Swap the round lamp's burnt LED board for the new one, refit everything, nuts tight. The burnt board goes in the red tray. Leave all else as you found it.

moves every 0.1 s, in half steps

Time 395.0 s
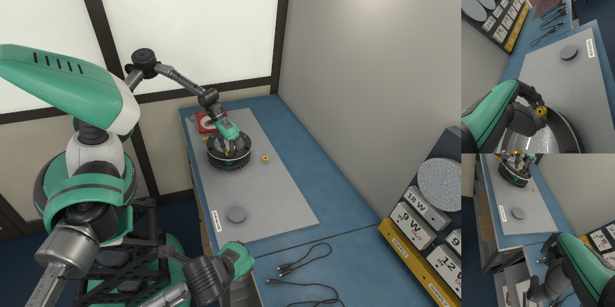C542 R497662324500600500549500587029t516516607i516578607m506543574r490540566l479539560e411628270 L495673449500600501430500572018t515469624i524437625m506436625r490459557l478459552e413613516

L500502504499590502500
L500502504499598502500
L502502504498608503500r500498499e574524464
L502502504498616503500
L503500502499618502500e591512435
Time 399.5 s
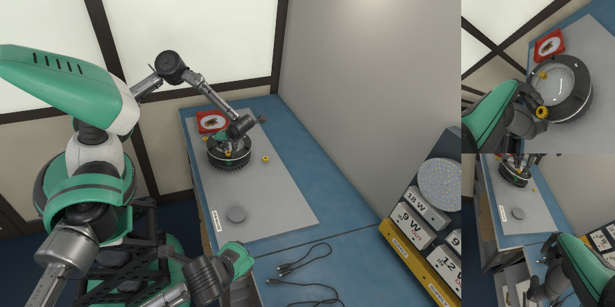C542 R497662324500600500549500587029t516516607i516578607m506543574r490540566l479539560e412628270 L496673448500600500557500418029t515476624i523432625m506431625r490460566l479461559e448599474

Li500505500m500504500
L498500499500504500500t500497500i500504500m500505500
L499498497500534500500i500505500
L500498496500580500500t500501500i500501500m499500500e477472516
L499500495498610499500t500496499i500503499m500502499r500499499l500500499
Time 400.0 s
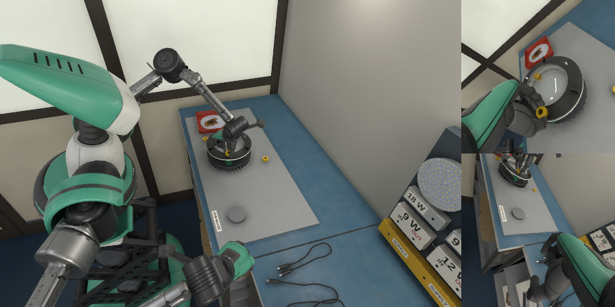C542 R497662324500600500549500587029t516516607i516578607m506543574r490540566l479539560e412628270 L496673448500600500530500405021t515472624i524437626m506435626r490460566l479461559e446596476

L498500496500618500500t500490498i499505498m500505498r500500497l500500498
L497500498499618502500t501487496i499508497m500507497l501500497e446478561
L497500498499620502500t501489497r500500497
L496500500500620500500t501489497i499509498m500508497r500500497l501499497e426498584
L494500499500620500500r500500497
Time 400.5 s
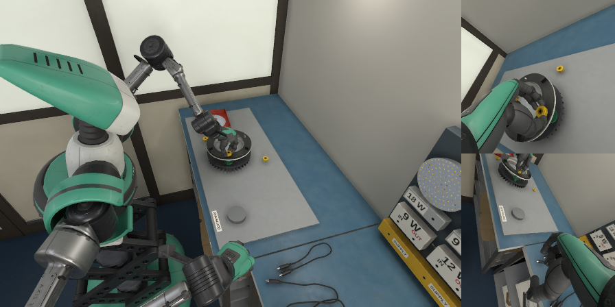C542 R497662324500600500549500587029t516516607i516578607m506543574r490540566l479539560e412628270 L496674448500600500437500422017t515469623i524437625m506436625r490460563l479461556e431592494

L494500499499616502500i498508498r500500497l500500498e421554600
L495500501499612502500r500500497l500500498
L495502501497604501500
L495502501498592499500e448536541
L495502501498584499500i499509497r499499498l500499498
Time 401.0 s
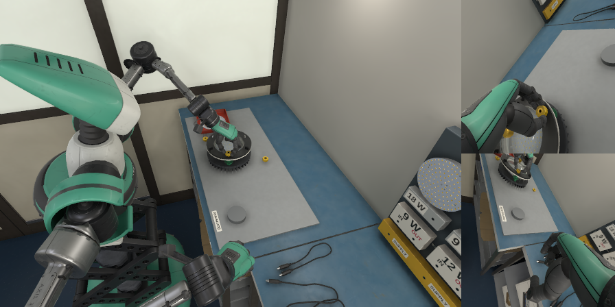C542 R497662324500600500549500587029t516516607i516578607m506543574r490540566l479539560e411628270 L495673448500600500402500520017t515468623i524437626m506435625r491460558l479460553e413605512

L495502501499580502500e482540522
L496502502499580502500e501560519
L496502502497580501500m499509497r500498499l500499499
L498502503496584502500
L498502503499592502500
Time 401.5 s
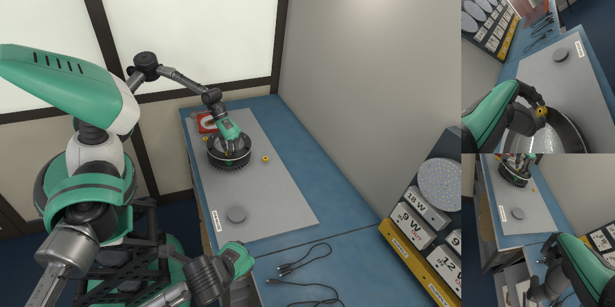C542 R497662324500600500549500587029t516516607i516578607m506543574r490540566l479539560e411628270 L495673449501600500436500576017t514468623i525437625m506435625r490458556l478459551e414616516

L498502503499598502500
L501502503499608502500t503489497r500499499e571520465
L501502503499616502500
L502500501499618502500e591508435
L502500501501618503500
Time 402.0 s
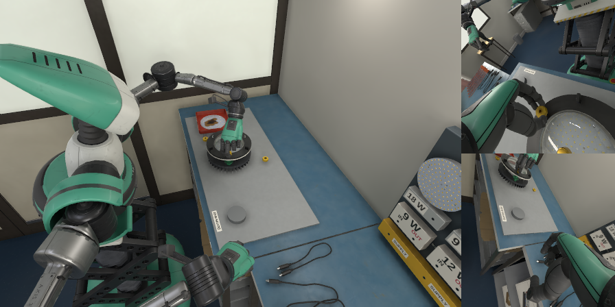C542 R497662324500600500549500587029t516516607i516578607m506543574r490540566l479539560e411628270 L496673449501600500538500593017t515469624i524437625m505436625r490457556l478459551e434622505

L502500501501618503500
L501500498501610503500e566498423
L498498499501570503500
L498498499
L497500501500504500500
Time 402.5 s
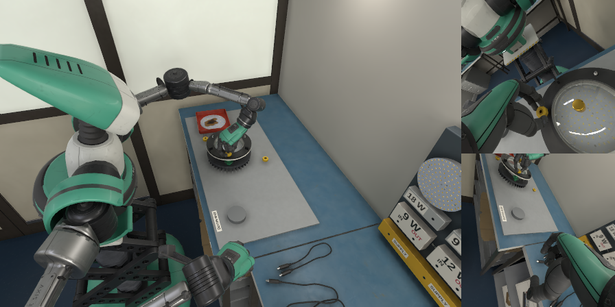C542 R497662324500600500549500587029t516516607i516578607m506543574r490540566l479539560e412628270 L496673449500600500591501542017t517470624i524438625m505437625r490457556l478459551e447622491

Lm501506498
hold
L500498500t500490497i499505498m500504498
Lt500497499i499502499m499502499
L500496500500492500500t500501500i500499500m499500500
